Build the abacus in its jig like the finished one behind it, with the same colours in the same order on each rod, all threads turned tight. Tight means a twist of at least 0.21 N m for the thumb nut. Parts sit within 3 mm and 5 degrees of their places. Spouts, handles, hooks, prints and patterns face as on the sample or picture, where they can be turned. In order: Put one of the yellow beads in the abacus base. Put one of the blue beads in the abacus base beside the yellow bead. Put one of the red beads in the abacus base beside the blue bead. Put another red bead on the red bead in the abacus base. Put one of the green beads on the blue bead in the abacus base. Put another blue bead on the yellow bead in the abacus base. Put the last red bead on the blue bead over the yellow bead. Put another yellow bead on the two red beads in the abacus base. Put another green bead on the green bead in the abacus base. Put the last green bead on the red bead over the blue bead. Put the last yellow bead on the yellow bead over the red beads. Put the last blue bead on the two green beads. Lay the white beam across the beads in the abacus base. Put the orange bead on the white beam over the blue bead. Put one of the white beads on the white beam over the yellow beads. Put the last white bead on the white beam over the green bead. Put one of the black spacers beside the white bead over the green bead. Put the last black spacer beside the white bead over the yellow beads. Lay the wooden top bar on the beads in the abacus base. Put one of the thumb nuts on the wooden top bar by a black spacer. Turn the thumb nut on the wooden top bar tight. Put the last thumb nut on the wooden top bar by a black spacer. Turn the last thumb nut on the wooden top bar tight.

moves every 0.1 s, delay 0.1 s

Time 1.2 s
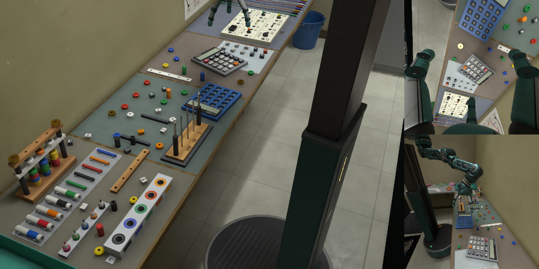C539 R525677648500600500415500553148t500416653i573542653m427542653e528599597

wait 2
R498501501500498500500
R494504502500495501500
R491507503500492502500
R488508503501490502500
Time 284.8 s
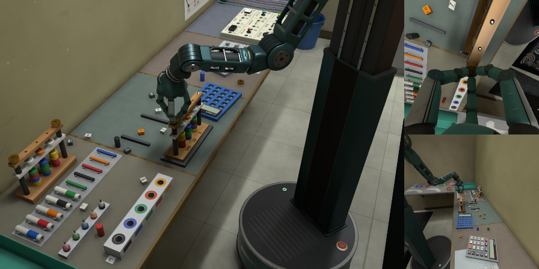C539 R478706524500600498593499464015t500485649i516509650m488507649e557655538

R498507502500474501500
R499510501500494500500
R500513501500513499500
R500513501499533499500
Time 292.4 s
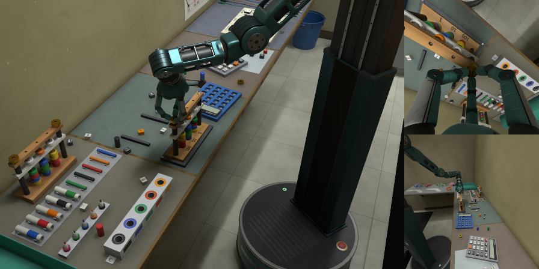C539 R477706524497600501450499413015t500485649i516509650m488507650e529632528

R501505500499507499500
R501504500500489500500
R501504500500468500500
R501504500499454500500
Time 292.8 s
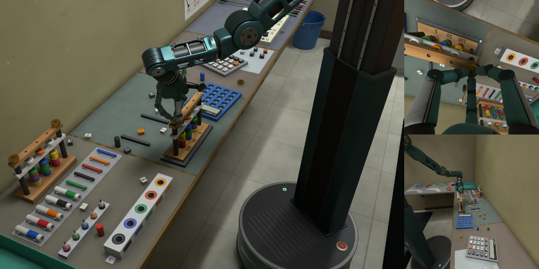C539 R477706524497600501449499414015t500485649i516509650m488507650e532636529

R501504500500446500500
R500504501500444500500
R500504501500444500500
R500504501500444500500
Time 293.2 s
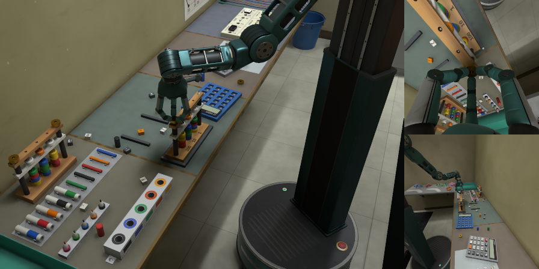C539 R477706524498600498522499402015t500485649i516509650m488507650e545647531

R501504502500444500500
R500504502500444500500
R500504502500444500500
R500505502499447500500
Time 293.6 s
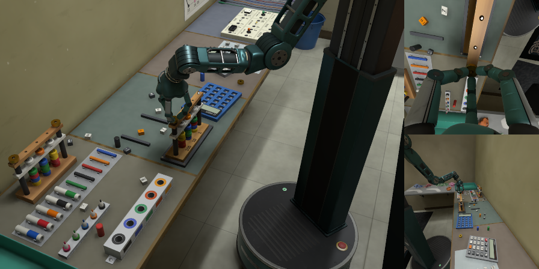C539 R477706524500600498585499447015t500485649i516509650m488507650e555654537

R499506502499458501500
R499508502500473501500
R499511501500494500500
R499514501500513499500
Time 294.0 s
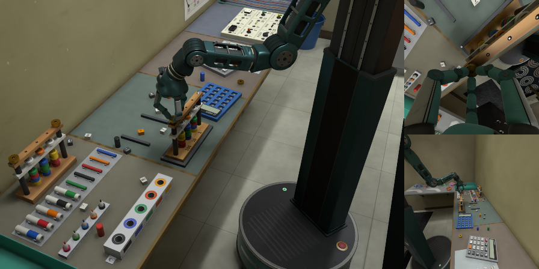C539 R477706524500600498600500495015t500485649i516509650m488507649e558656540

R500515501499533498500
R500515501499548498500
R499514501500556498500
R499514501500557498500
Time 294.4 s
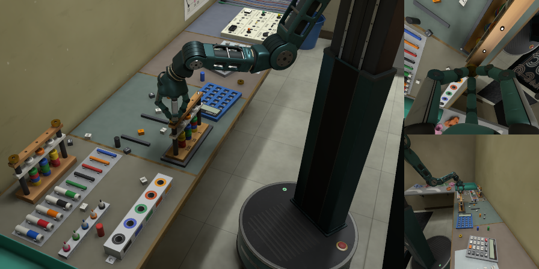C539 R477706524499600497586500449015t500485649i516509650m488507649e554653536

R500514502500557499500
R500514502500557499500
R500514502499558498500
R499514502499558498500
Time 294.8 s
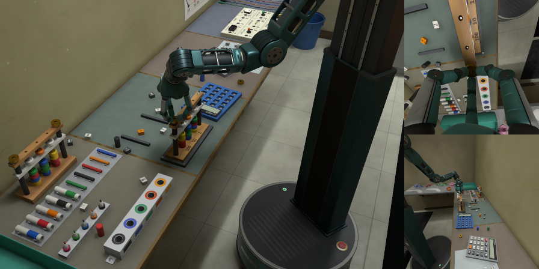C539 R477706524497600499525500403015t500485649i516509650m488507650e542645530

R499514502499558499500
R500513501500555499500
R500511501500543499500
R500508501500529499500
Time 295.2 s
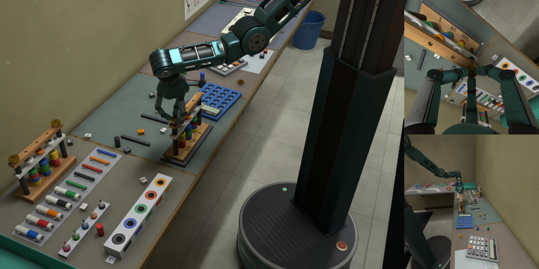C539 R477706524497600501450499413015t500485649i516509650m488507650e529633528

R501508500499516499500
R501508500
hold
hold
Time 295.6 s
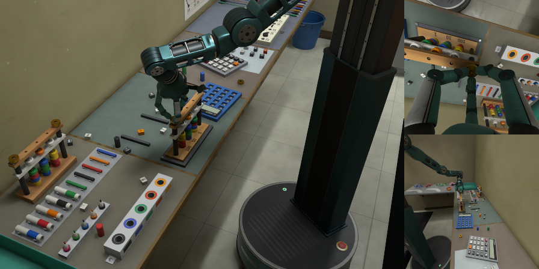C539 R477706525497600501435499424015t500485649i516509650m488507650e527631529

R501506500500493500500
R501504500500482500500
R501504500500466500500
R500504500500453500500
